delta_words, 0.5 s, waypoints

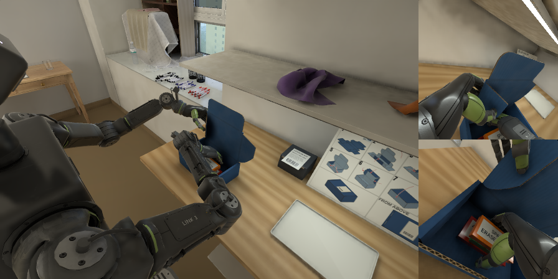R -6 632 621, 6 100 -6, 76 -1 66, 84, tips 14 -3 124, 21 97 125, 4 96 125, -12 96 122, -28 97 106. L 0 483 721, 51 48 -71, -82 3 -57, 36, tips 14 -20 124, 21 -71 125, 4 -73 125, -12 -69 121, -28 -72 109. Base. Camera 1518, 0 61 79, 100 -1 0

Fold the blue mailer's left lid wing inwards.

R down 9 near 3 tipnear 1 close 15t501503500i500498500m500500500r500500500l500500500 L right 7 near 1 tipnear 2 ccw 8 close 13t502493500i500506500m500505500r500506500l500505500 B500500500
